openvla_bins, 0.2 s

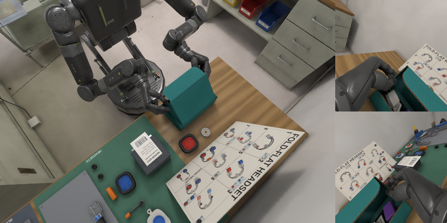R -2 -19 726, 90 39 19, -32 89 -33, 3, tips 16 39 125, 26 57 127, 7 56 126, -10 42 56, -22 42 51. L 155 -144 769, 16 99 -3, -99 16 -4, 3, tips 16 -37 124, 26 -55 127, 6 -54 126, -10 -42 56, -22 -42 51. Base. Camera 1581, -2 -35 -94

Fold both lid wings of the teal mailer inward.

128 128 128 128 128 128 0 128 128 128 128 127 128 128 128 128 128 129 127 128 128 128 128 128 128 128 128 128 0 128 128 128 128 128 128 128 128 128 128 128 128 128 128 128 128 128 128
